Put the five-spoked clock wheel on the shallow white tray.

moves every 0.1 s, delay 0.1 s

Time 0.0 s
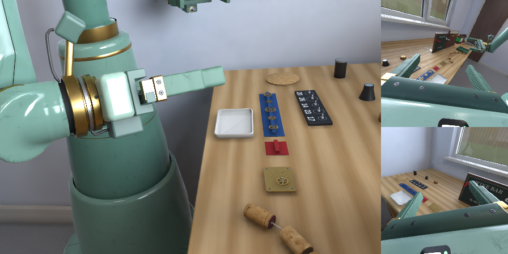C529 R501544355589506544543461418110e449476364 L508539470537507407407496462110e435485524

hold
L500499498499499501500
L501496493494494502500
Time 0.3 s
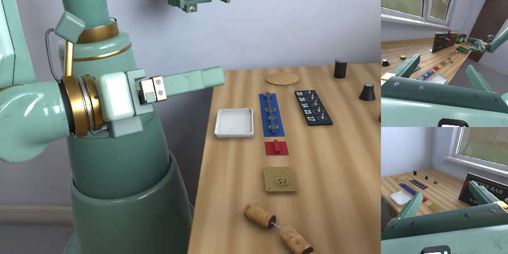C529 R501544355589506544543461418110e449476364 L508539470537507407407496462110e435485524

L501493489490489504500e490499478
Re499500500 L500494490491490504500e490499478
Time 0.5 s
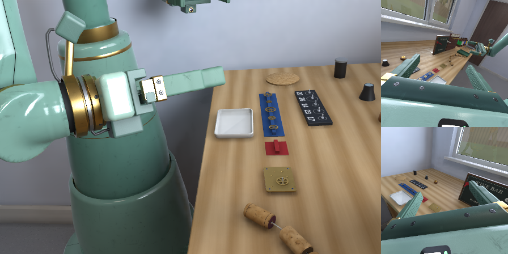C529 R501544355589506544543461418110e449476364 L509538468542502409410491458110e434485522

hold
L500499499499498501500
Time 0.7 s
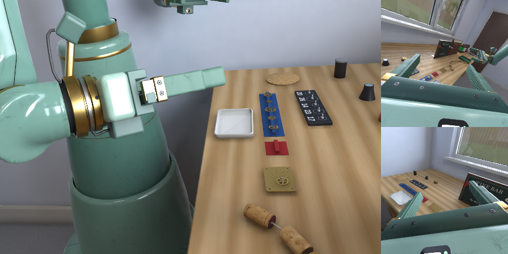C529 R501544355589506544543461418110e450476364 L509537466548498412413486453110e432485517

hold
L500500501500500500500
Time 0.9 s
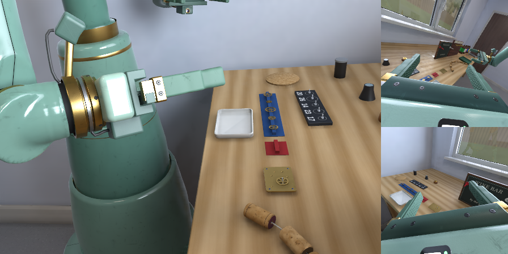C529 R501544355589506544543461418110e449476364 L509537466549499413414486452110e431485517

Re495499498 L500499500
Re483497493
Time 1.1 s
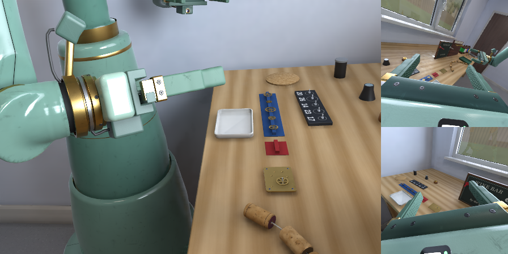C529 R501544355589506544543461418110e449476364 L509537466549498413413486452110e431485517

R499499500e473496489
Re470498488 Le493507501
